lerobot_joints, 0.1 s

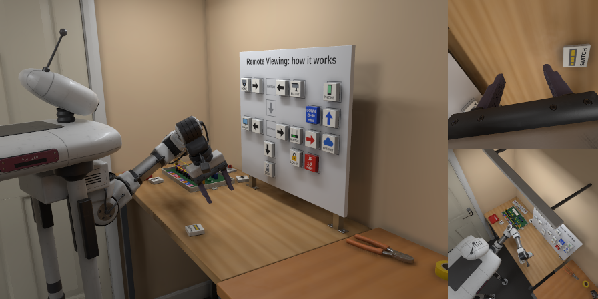R joints 1 115 59 114 78 110 -5, 459 -357 126, 37 -14 -92, -83 39 -39, 68. Torso joints 433. Base. Camera -317 -1136 523, 70 68 -23, 69 -72 -3
{"j1.pos": 1.0, "j2.pos": 114.5, "j3.pos": 59.2, "j4.pos": 114.3, "j5.pos": 77.7, "j6.pos": 110.1, "j7.pos": -5.1, "grip.pos": 62, "t1.pos": 433.4, "forward.pos": 0.0, "left.pos": 0.0, "turn_left.pos": 0.0}

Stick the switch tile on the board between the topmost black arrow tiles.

{"j1.pos": -0.1, "j2.pos": 110.6, "j3.pos": 58.1, "j4.pos": 117.8, "j5.pos": 69.1, "j6.pos": 109.4, "j7.pos": -9.3, "grip.pos": 62, "t1.pos": 434.2, "forward.pos": -0.2, "left.pos": 0.1, "turn_left.pos": 0.0}
